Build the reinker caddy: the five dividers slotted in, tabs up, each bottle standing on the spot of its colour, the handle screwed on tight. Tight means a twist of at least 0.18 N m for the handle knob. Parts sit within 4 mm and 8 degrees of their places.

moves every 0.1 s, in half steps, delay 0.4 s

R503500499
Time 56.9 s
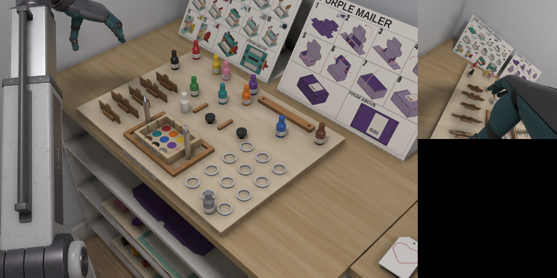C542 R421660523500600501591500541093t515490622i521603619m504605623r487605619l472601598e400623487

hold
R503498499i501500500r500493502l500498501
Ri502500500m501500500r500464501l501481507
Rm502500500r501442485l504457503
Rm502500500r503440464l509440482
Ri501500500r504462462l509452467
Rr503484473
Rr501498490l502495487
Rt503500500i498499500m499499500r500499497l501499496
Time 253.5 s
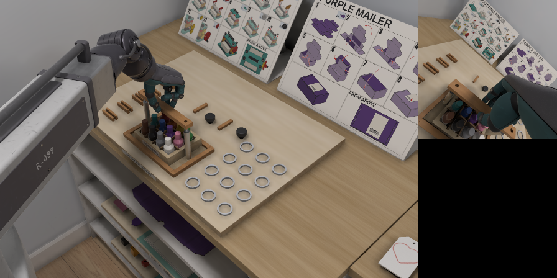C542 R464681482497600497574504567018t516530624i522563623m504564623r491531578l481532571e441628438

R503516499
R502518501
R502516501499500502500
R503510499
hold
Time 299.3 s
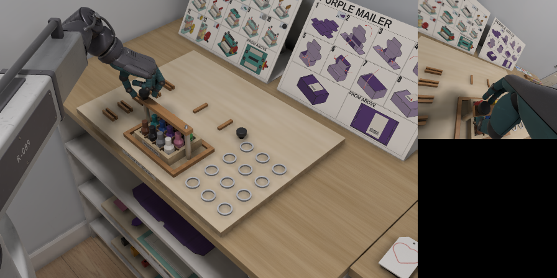C542 R451681496500600501597499523035t515522622i524572623m506572623r492530572l482531564e423630460

R507498498502392501500l500500501
R506498500502392501500
R504496501502392501500
R502496501502392501500
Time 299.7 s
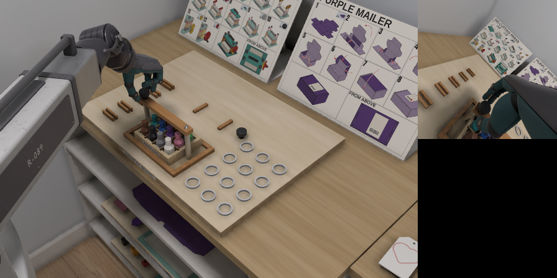C542 R450681496501600501553499585034t515523622i524572623m507572623r491531577l482532569e434630445

R504498501502390501500
R504498501500390500500
R504498501497392501500
R502496501497390501500
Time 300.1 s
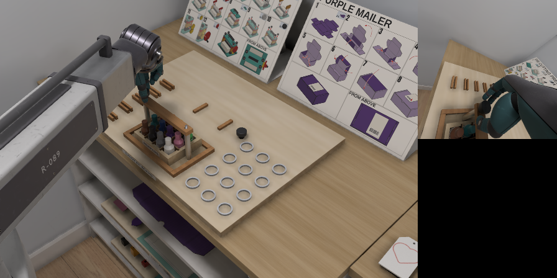C542 R451681495502600501478499598034t515523622i524572623m507572623r491531578l481532570e451630445

R502498501498392499500
R502498501498392499500
R502498501497392501500
R504498500497408501500
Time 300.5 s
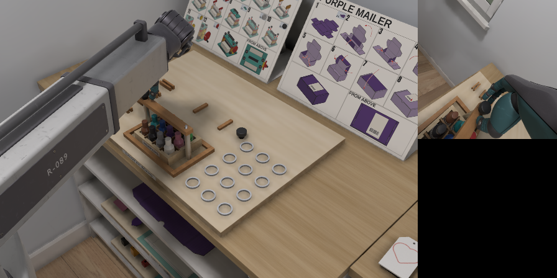C542 R451681495502600502415500553034t515523622i524572623m507572623r491531578l481532570e466630459

R502498501498428499500
R503496499498458499500
hold
R503498499
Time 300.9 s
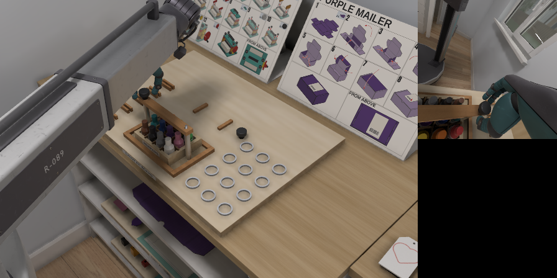C542 R451681496501600503402502478034t515523622i524572623m507572623r491531578l481532570e468629480

hold
R502500501500498500500
hold
Rt500504500i500498500m500497500
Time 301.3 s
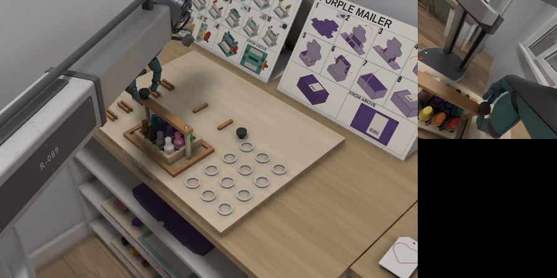C542 R451681496501600503415502447034t515523622i524572623m507572623r491531578l481532570e465629488

Rt500508500i500495500m500493500
Rt500506500i500492500m500493500
Rt500505500i500492500
Rt500500499i500496500m499500500
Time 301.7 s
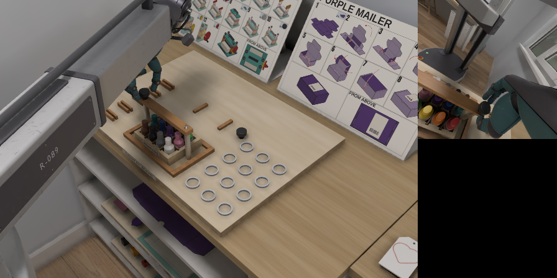C542 R451681496501600503416502446034t515523622i524572623m507572623r491531578l481532570e465629488

Rt501508497i499498499m499496498
Rt502522492i498492498m499489496r501499496l501500498
Rt503526490i498489497m500487495l502499496
R503500499500510500500i498488497r500499496
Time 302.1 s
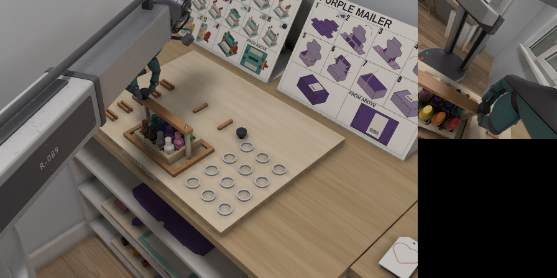C542 R451681496501600502416502446023t515528623i524566623m507566623r491531578l481532570e465629488

R501500498499524502500t503525490i498487497m500487495r500499496l502500496
R501502496499550502500t503526489i498487496r500499496l502500496
R503502497501582503500t504529487i498485496m499485494r500499496l501500496
R503500499501606503500t505532485i498484495m499483493r500499496l501499496
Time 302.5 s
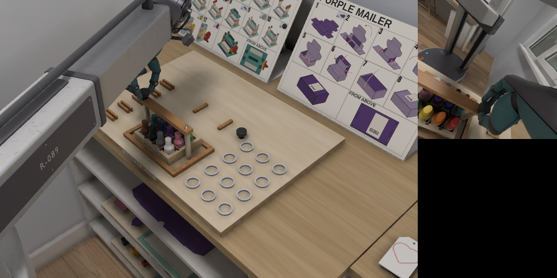C542 R451681496501600502416502447020t515530622i524565623m506565623r492530576l482531568e465629488

R503500499501614503500t506533484i498483495m499482492r500499496l500499496
R501502498501614503500r500499496l500500497
R501500498501614503500r500499496
R501500498501614503500r500500496l500501498
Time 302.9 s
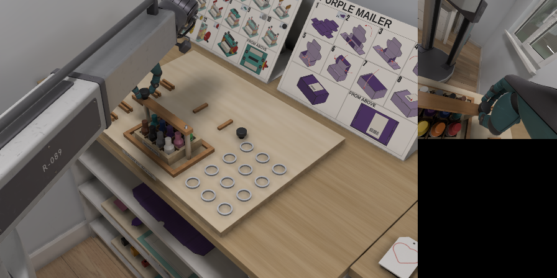C542 R451681496501600502402501479019t514531622i524565623m506565623r492529572l484531563e469629480

R503500499502614501500
R503500499502614501500
R503500499504616501500r500501498
R501500498504614501500
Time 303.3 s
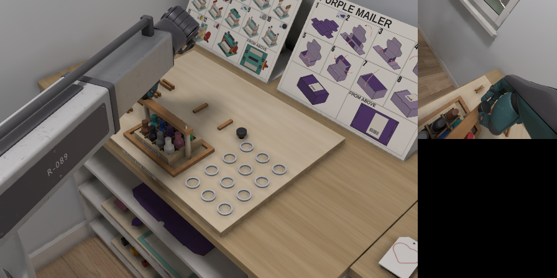C542 R451681496500600501418500557018t514531622i525564623m506564623r492528567l483530558e466630459

R501500498502612501500
R501500498500608500500t505531485r500500498
R502500501500612500500
R502500501501608498500
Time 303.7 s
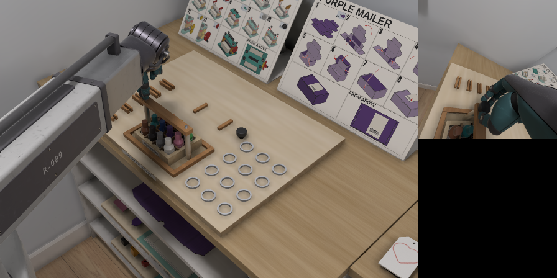C542 R451681496500600501487499599018t515531621i525565623m506564623r492528565l483531557e450630444

R503500499501594498500
R504500500501580498500
R504500500500568500500
R503500499500558500500t507530486i496484495m499483493
